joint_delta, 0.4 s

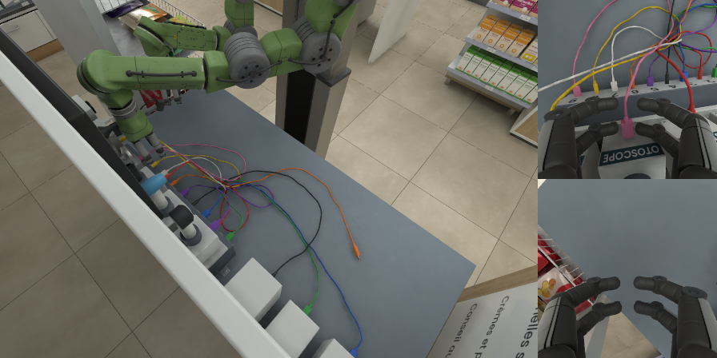R joints 9 -10 0 125 113 156 44, 350 -242 71, 0 0 -100, 50 86 0, 15, tips 19 -16 130, 18 16 130, -18 16 131, -18 -16 131. L joints -24 14 61 29 124 135 60, 553 9 174, -1 10 -99, 5 99 10, 21, tips 19 19 131, 18 -19 131, -18 -19 131, -18 18 131. Torso joints 834. Base. Camera 633 580 821, -35 -38 -85, -74 67 1

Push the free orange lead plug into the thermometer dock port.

R499501494503505494506499t500500500i500500500m500500500r500499500 L516383652498451572459502t500501500i500499500m500500500r500501500 T501 B500500500
